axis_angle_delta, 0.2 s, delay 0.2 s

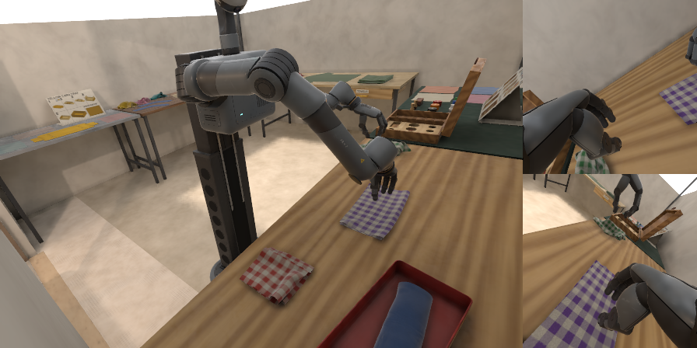R 561 73 873, -1 2 -100, 0 100 2, 34, tips 17 22 124, 26 72 124, 6 72 125, -15 72 121. L 447 362 963, 20 3 -98, -96 -19 -21, 28, tips 17 -24 124, 26 -69 125, 6 -69 124, -15 -69 121. Base. Camera 749 -716 1379, -58 66 -47, 78 61 -11

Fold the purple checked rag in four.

right position: -0.3 0.1 -2.0; rotation: -0.02 0.11 -0.99 0.5; gripper: 7.0; thumb: 0.0 -1.8 0.0; index: 0.1 1.8 0.0; middle: 0.0 1.8 0.0; ring: -0.1 1.8 0.0
left position: 0.0 0.0 0.0; gripper: 2.8; thumb: 0.0 0.0 0.0; index: 0.0 0.0 0.0; middle: 0.0 0.0 0.0; ring: 0.0 0.0 0.0
base: 0.0 0.0 0.0
